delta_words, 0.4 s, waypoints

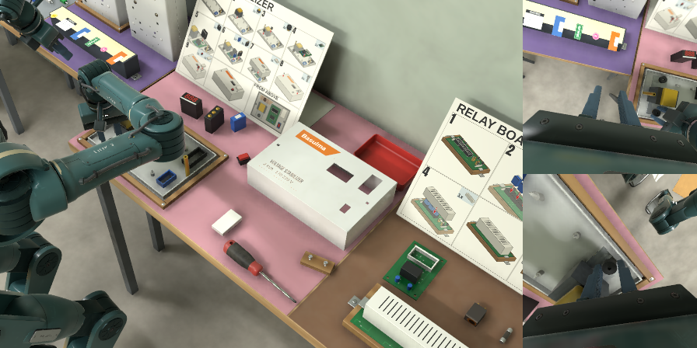R -373 1182 1127, 0 100 0, -94 0 -34, 28. L -494 1036 1290, 30 90 31, 74 -1 -67, 30. Base. Camera 1214, 0 76 65, 100 0 0

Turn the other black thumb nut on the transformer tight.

R right 0 cw 2 close 28 L right 0 B500500500
